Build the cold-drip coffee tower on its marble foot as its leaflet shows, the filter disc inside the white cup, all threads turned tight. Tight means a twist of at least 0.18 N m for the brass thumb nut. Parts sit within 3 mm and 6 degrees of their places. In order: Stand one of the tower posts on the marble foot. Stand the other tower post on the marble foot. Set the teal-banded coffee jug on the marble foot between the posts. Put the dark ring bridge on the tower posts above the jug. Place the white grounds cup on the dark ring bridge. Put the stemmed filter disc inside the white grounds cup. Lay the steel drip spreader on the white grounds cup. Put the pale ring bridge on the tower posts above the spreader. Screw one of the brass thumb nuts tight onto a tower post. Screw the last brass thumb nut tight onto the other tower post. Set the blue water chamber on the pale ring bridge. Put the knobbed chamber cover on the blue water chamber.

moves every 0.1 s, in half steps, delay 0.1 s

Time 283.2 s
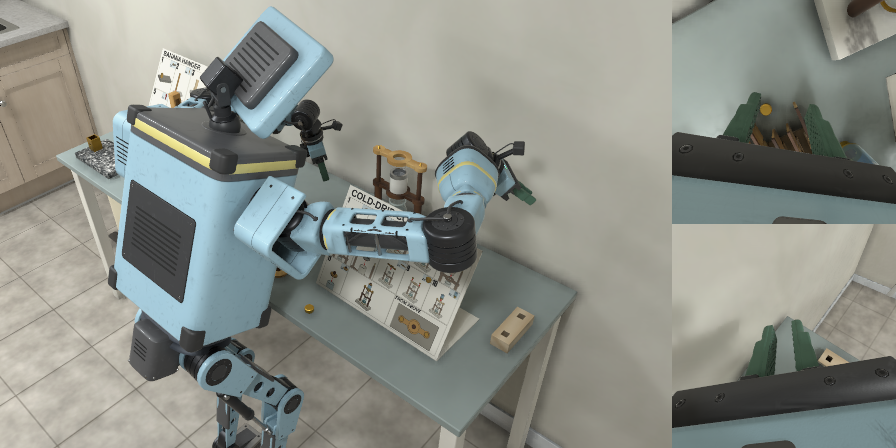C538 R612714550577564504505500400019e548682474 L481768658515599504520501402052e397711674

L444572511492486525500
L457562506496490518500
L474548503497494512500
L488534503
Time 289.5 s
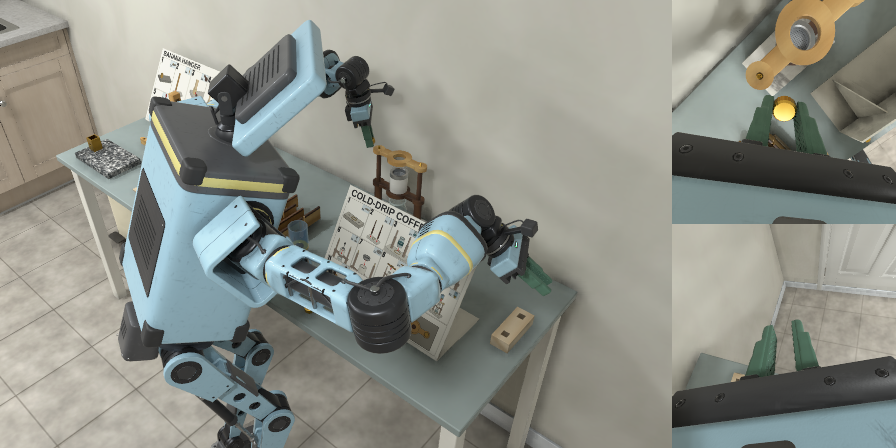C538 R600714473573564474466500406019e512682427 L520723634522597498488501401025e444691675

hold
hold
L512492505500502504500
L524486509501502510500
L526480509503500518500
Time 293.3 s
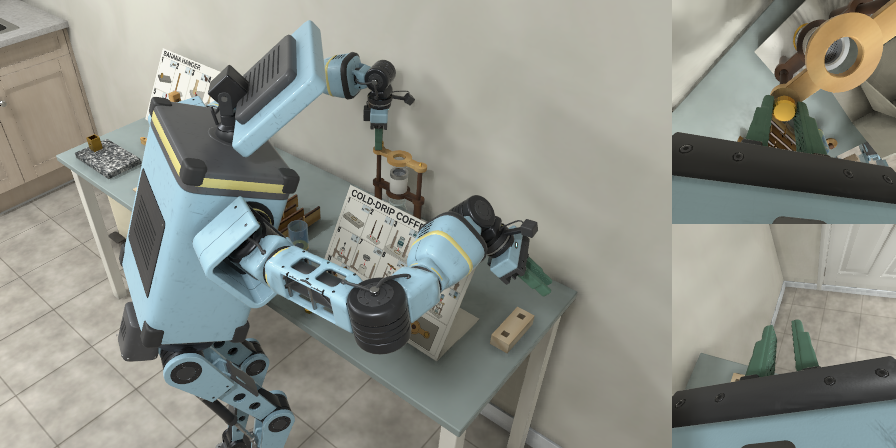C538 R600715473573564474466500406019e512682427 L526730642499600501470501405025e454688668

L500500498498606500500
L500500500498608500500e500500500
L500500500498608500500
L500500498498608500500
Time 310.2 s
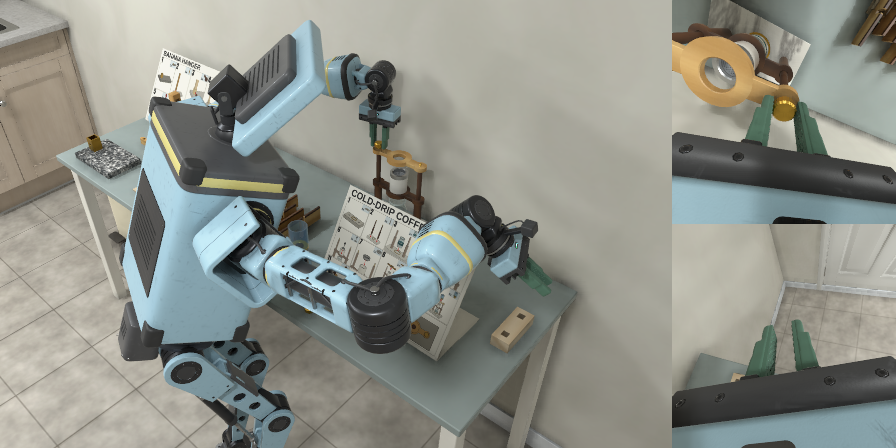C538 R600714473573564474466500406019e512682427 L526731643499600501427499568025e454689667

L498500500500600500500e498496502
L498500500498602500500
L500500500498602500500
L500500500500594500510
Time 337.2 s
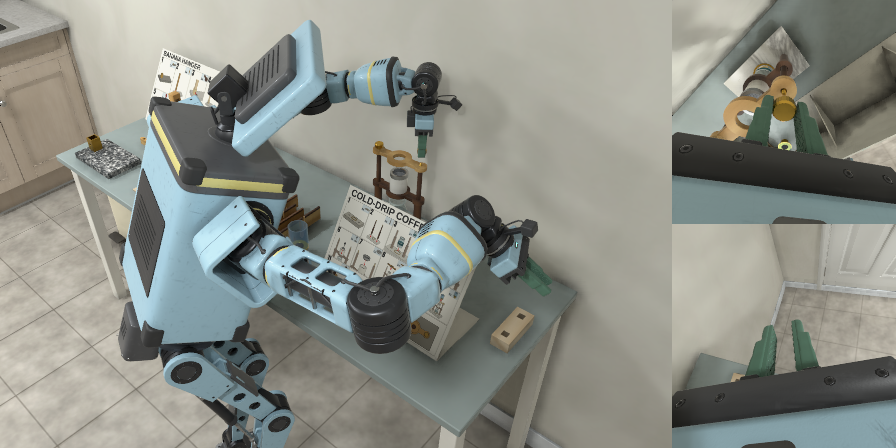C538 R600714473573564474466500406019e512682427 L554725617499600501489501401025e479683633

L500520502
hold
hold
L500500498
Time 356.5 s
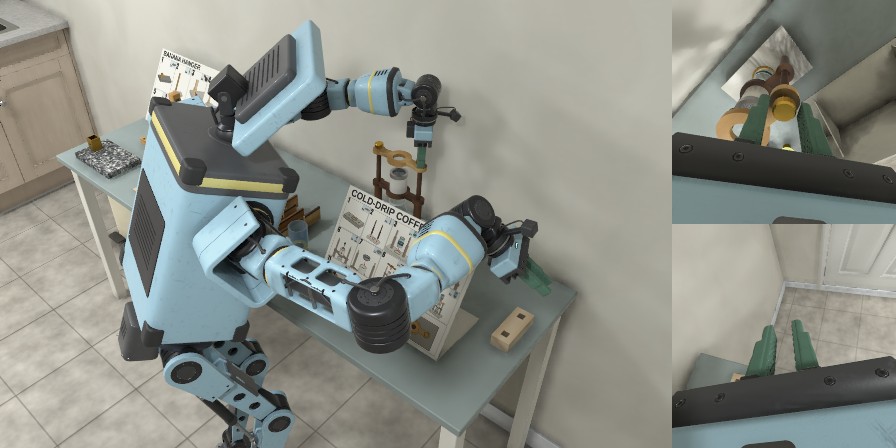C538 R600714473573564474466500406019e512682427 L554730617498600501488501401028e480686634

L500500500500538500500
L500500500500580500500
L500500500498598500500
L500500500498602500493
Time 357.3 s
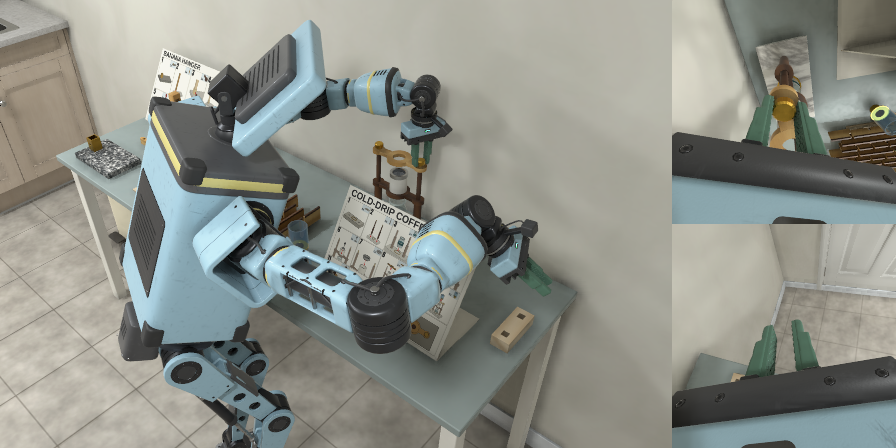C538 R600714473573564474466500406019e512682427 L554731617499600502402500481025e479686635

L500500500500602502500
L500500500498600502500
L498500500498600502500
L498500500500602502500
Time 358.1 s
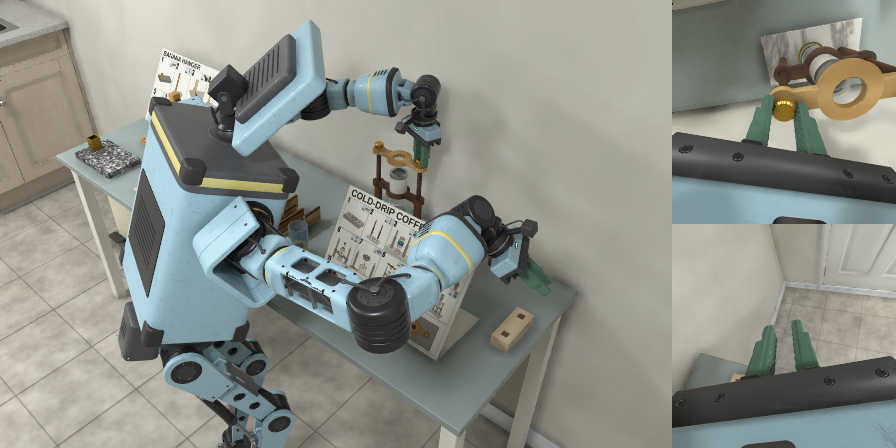C538 R600714473573564474466500406019e512682427 L554731617499600501477498597025e479686635

L500500500500562502508
L500500500500520500500
L498500500500466500500
L498500500500420500500
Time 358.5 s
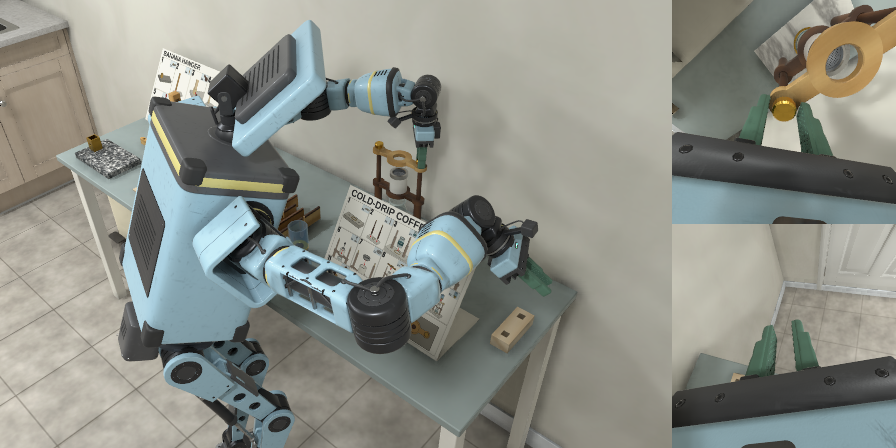C538 R600714473573564474466500406019e512682427 L554731617499600501493498600033e479686634

L500500500500402500500
L502500500500400500500
L500500500502398500500
L500500500502398500500
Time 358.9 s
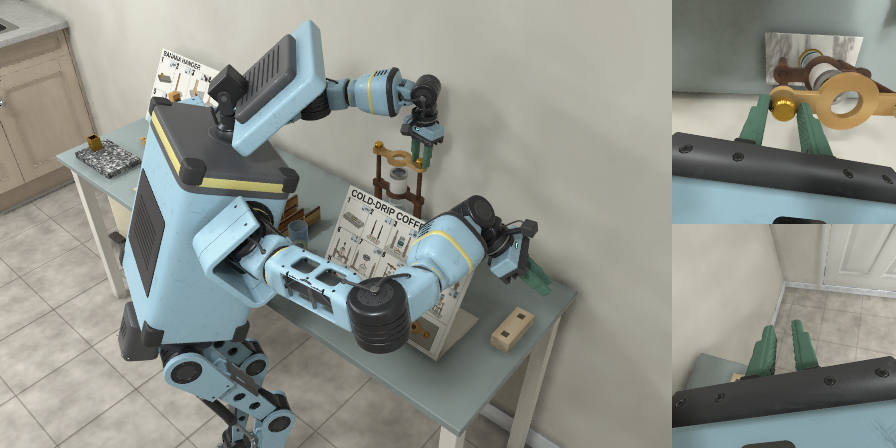C538 R600715473573564474466500406019e512682427 L554731617499600501427498568033e480686634

L500500500500398500500
L500500500500398498500
L500500500502400498500
L500500500502398500500
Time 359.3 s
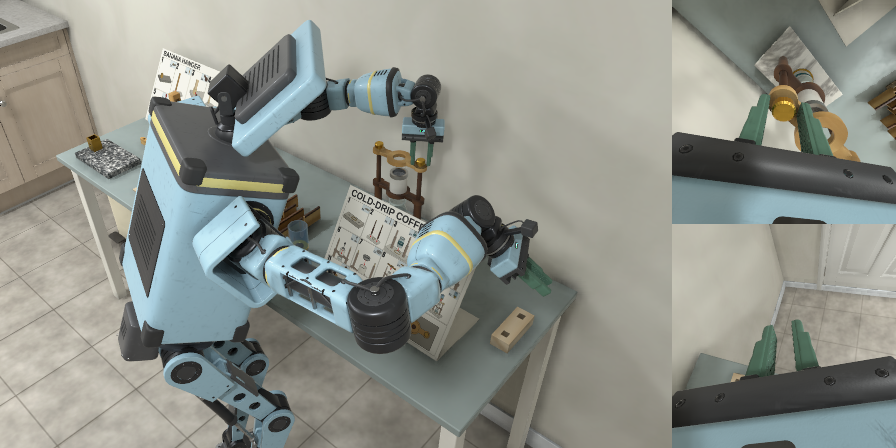C538 R600714473573564474466500406019e512682427 L554731617499600502400499498033e479686634

L500500500500398500500
L500500500500400500500
L500500500500400500500
L500500500500398500500
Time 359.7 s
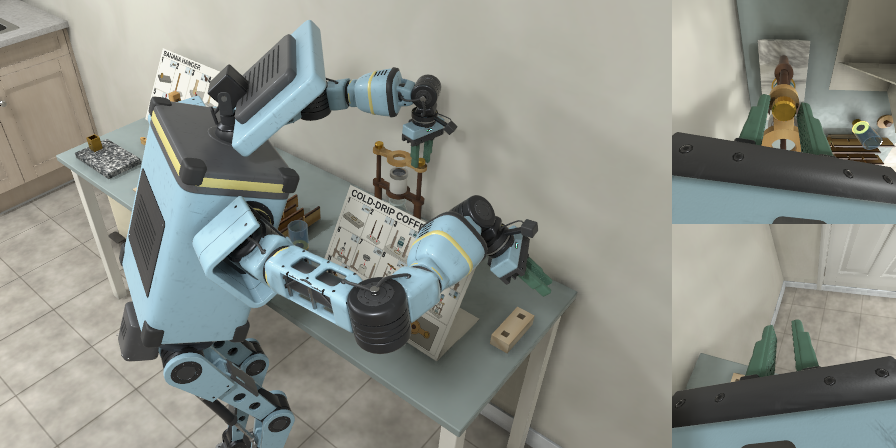C538 R600714473573564474466500406019e512682427 L554731617498600501429500429033e480686634

L500500500502398500500
L500500500502406500500e498492500
L500500498500440498500
L500500500500478498488
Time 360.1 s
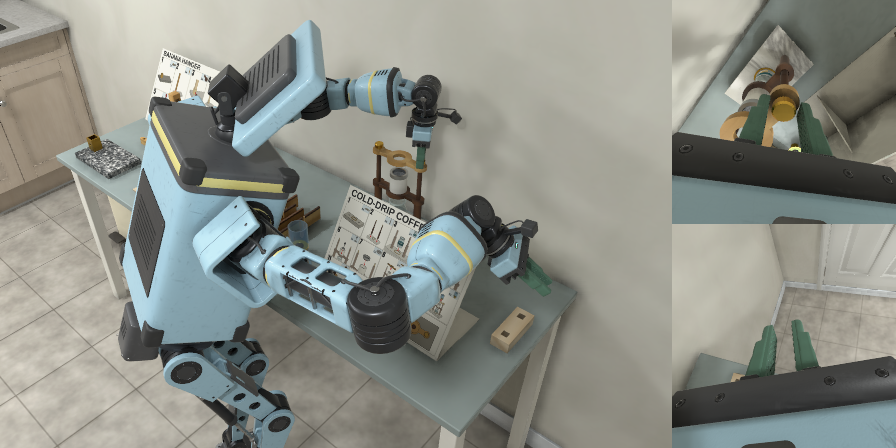C538 R600715473573564474466500406019e512682427 L554731617499600501486501401033e479685634

L500502500500494500500
L500502500500502500500
L500502500500538500500
L500502500500580500493
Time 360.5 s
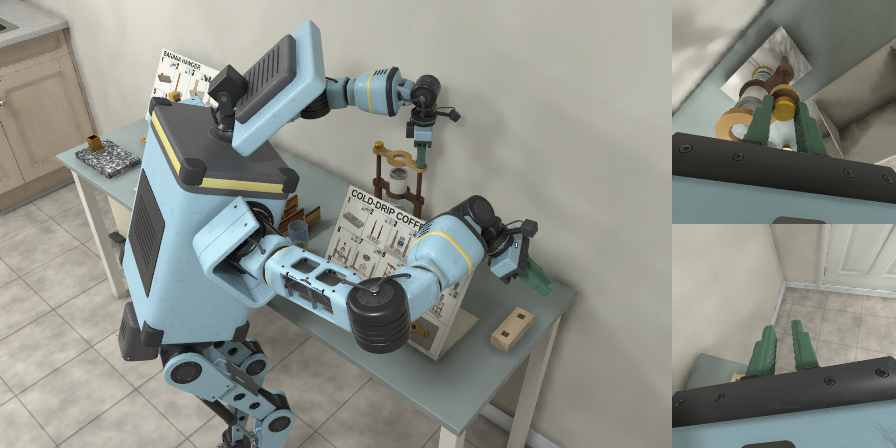C538 R600714473573564474466500406019e512682427 L554731617499600501476501403025e479685635

L500502500500598502500
L500502500500602502500
L500502500498602502500
L500502500498602500500
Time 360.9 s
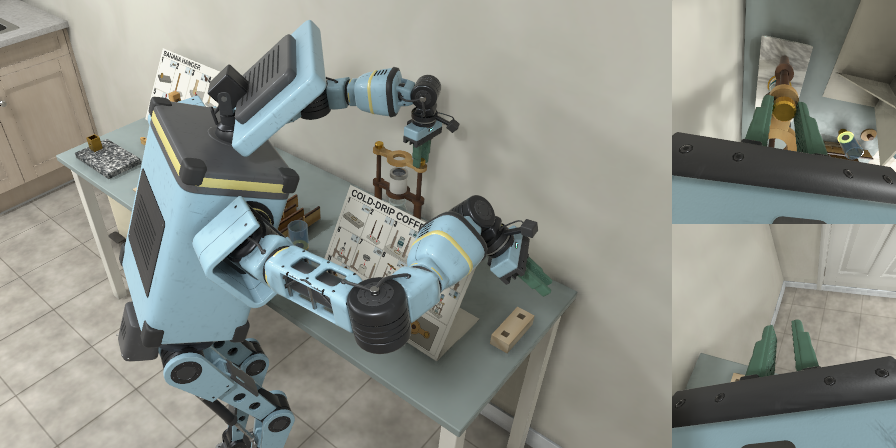C538 R600715473573564474466500406019e512682427 L554731617499600502416500445025e479685634

L500502500498602500500
L500502500500602502500
L500500500500602502500
L500500500500600502500
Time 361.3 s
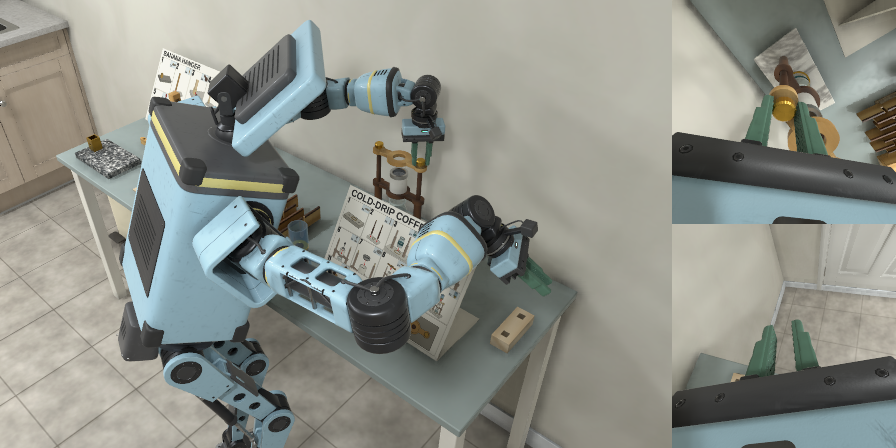C538 R600715473573564474466500406019e512682427 L554731617499600502402499519025e479686634

L500500500498602502500
L498500500498602502500
L500500500500602500500
L500500500500600500500
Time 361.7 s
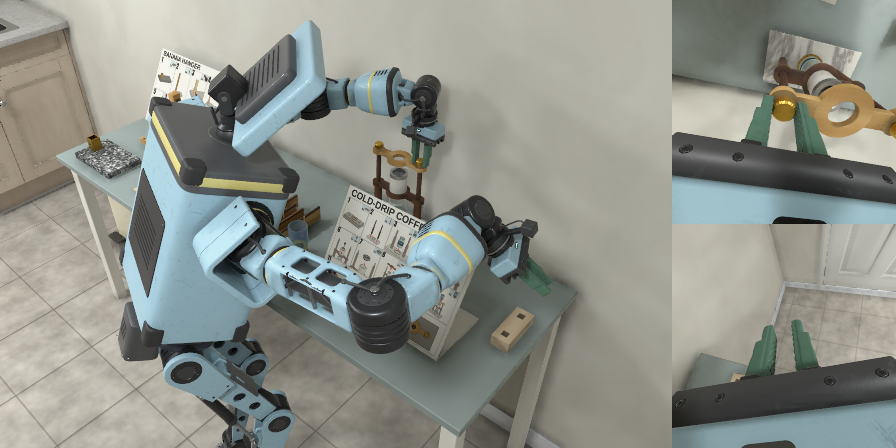C538 R600715473573564474466500406019e512682427 L554731617499600501443498582025e479686634

L500500500500602500500
L500500500500594500500
L500500500498558500504
hold
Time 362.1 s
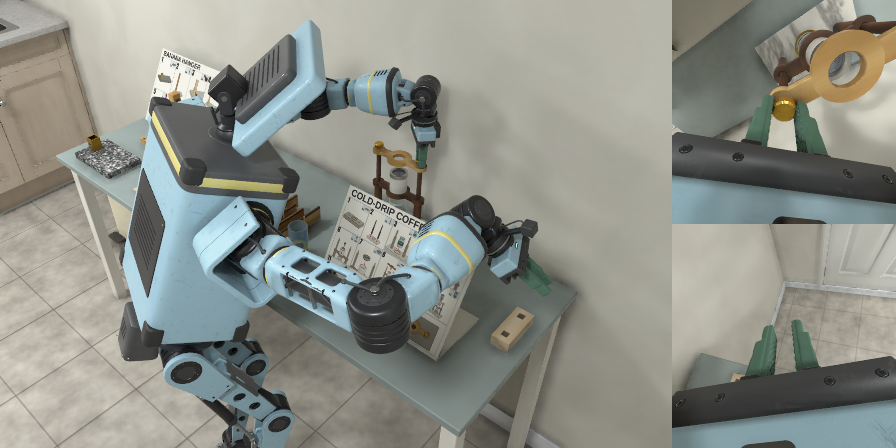C538 R600714473573564474466500406019e512682427 L554731617499600502502498600025e479686635

L500500500500504500500
hold
hold
hold
L500500500500502502510
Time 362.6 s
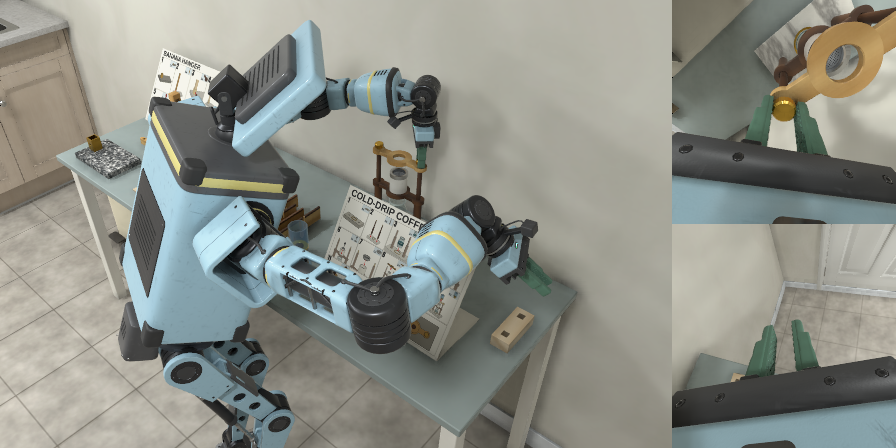C538 R600714473573564474466500406019e512682427 L554731617499600502504498600025e479686635

L500500500500498500508
L500500500500462500500
L500500502500422500500
L500500500500402500500
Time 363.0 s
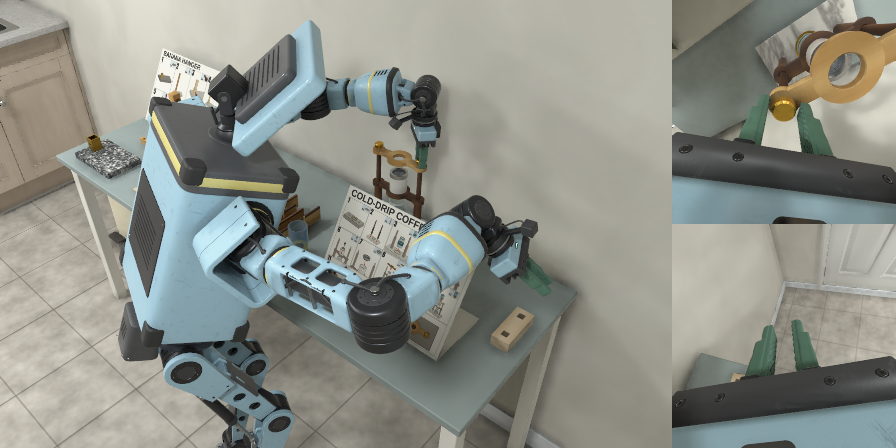C538 R600714473573564474466500406019e512682427 L554731617499600501476498597033e479686634

L500500500502398500500
L500500500502398500500
L500500500500398500500
L500500500500398498500
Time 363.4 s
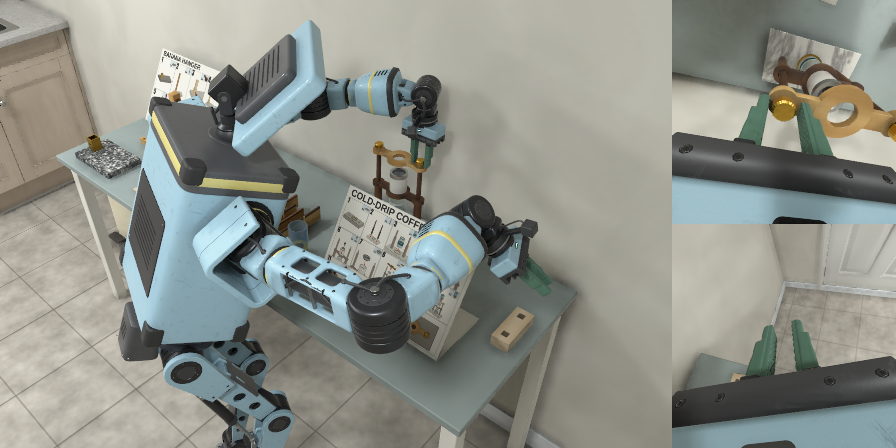C538 R600714473573564474466500406019e512682427 L554731617498600501415498552033e480686634

L500500500500400498500
L500500500500398500500
L500500500500398500500
L500500500502400500500
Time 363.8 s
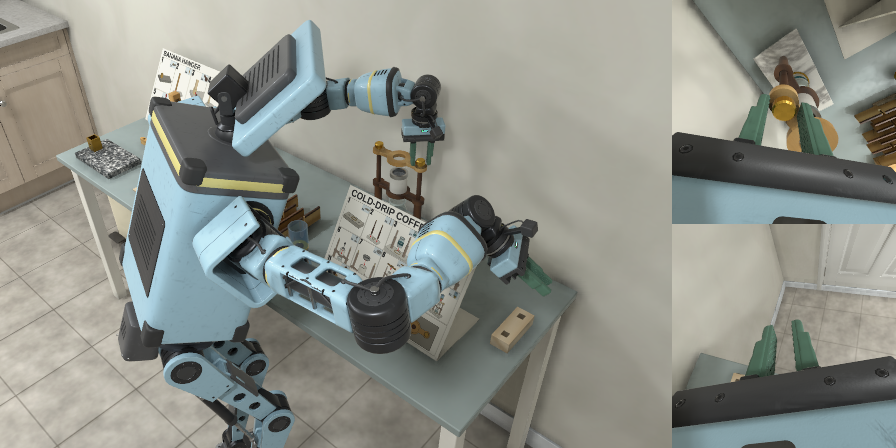C538 R600714473573564474466500406019e512682427 L554731617499600501402499478033e479686634

L500500500502400500500
L500500500500398500500
L500500500500398500500
L500500500500398500500
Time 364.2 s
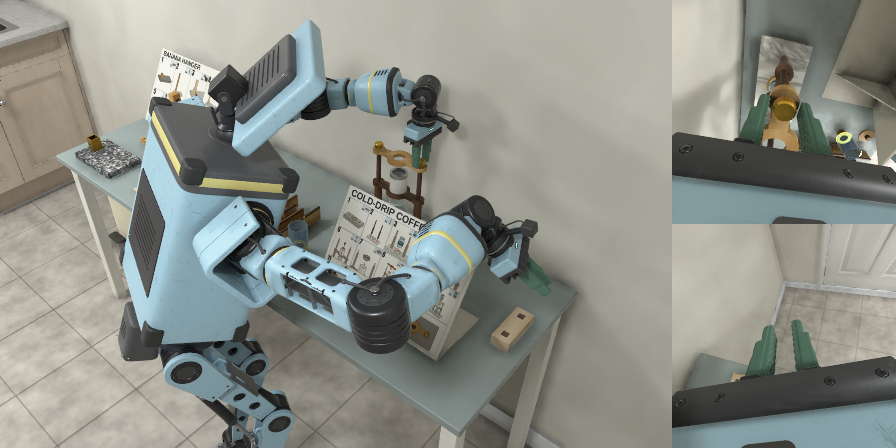C538 R600714473573564474466500406019e512682427 L554731617499600501445500417033e479686634

L500500498502406500487
L500500500502438500500
L500500500500480500500
L500500500500536500500
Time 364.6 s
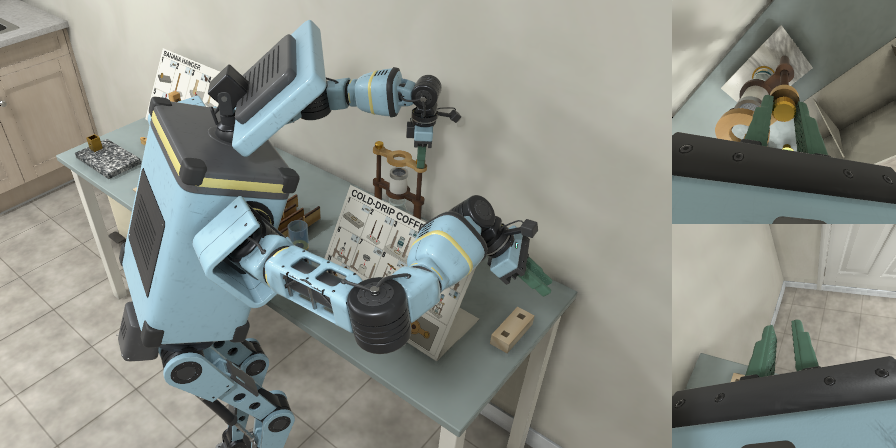C538 R600715473573564474466500406019e512682427 L554731617498600501488501401025e480686634

L500500500500580500500
L500500500500598500493
L500500500498602500500
L500500500498602500500
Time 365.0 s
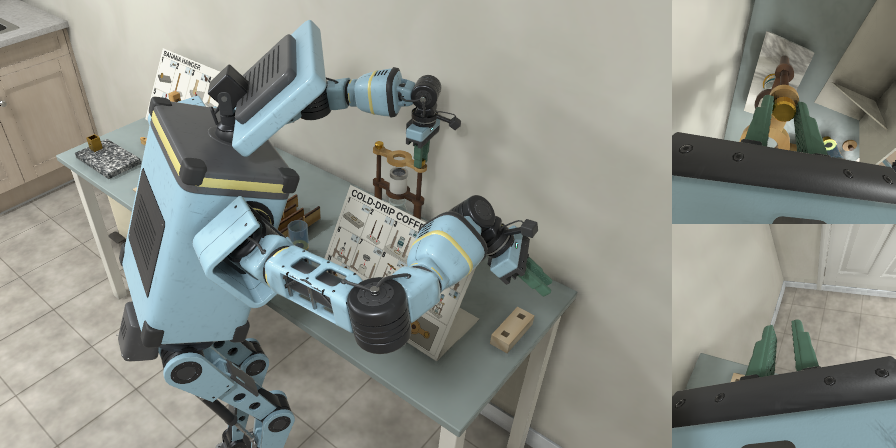C538 R600714473573564474466500406019e512682427 L554731617499600502429500430025e479686634

L498500500498602500504
L498500500498602502500
L500500500500602502500
L500500500500602502500
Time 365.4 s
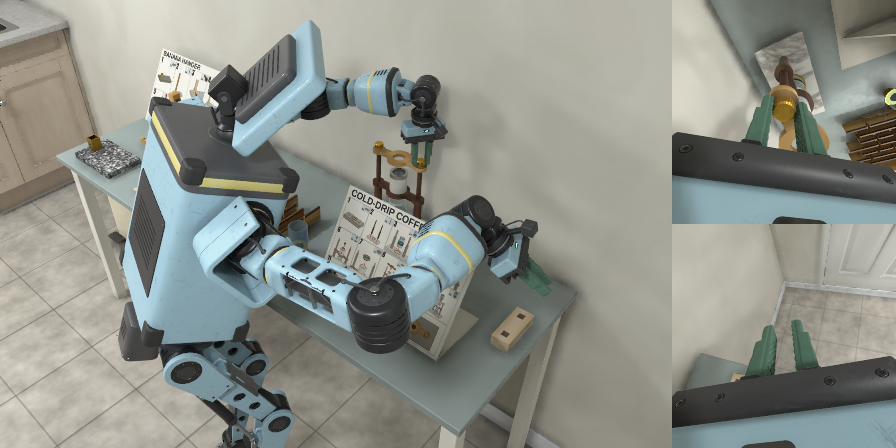C538 R600714473573564474466500406019e512682427 L554731617499600502400499500025e479686635

L500500500500602502500
L498500500498602502500
L498500500498602502500
L500500500500602500500
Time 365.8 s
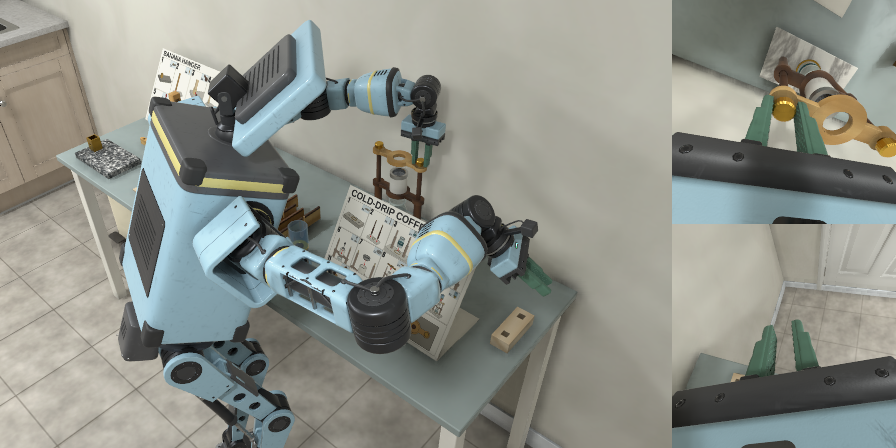C538 R600715473573564474466500406019e512682427 L554731617499600501428498569025e479686635

L500500500500602500500
L500500500500600500500
L500500500500594500510
L500500500500564500508
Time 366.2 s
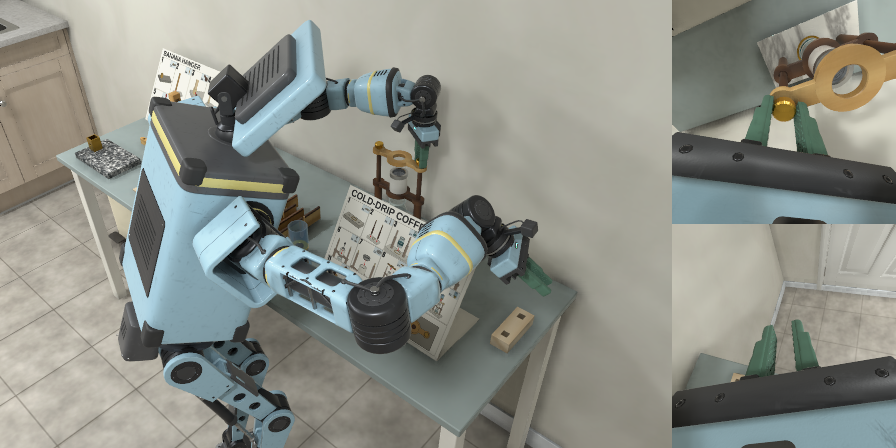C538 R600714473573564474466500406019e512682427 L554731617499600502494498600034e479686635

L500500500500520502500
L500500500500464502500
L500500500500420500500
L500500500500402498500
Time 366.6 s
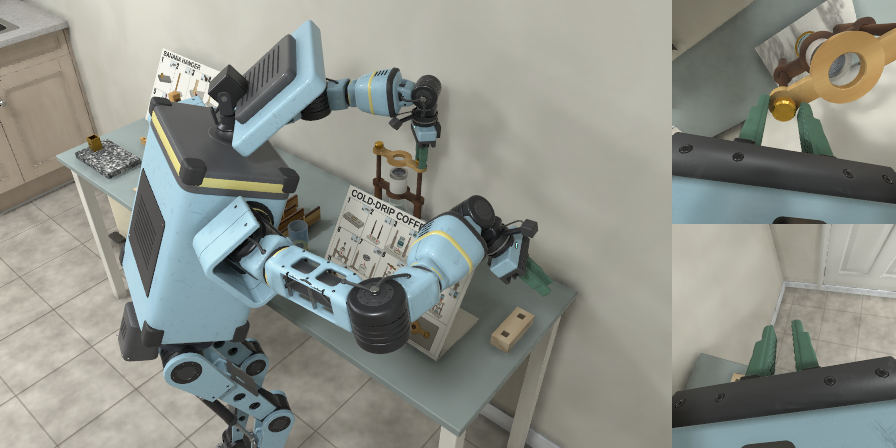C538 R600715473573564474466500406019e512682427 L554731617498600501475498597033e480686634

L500500500502400500500
L500500500502398500500
L500500500500398500500
L500500500500398498500
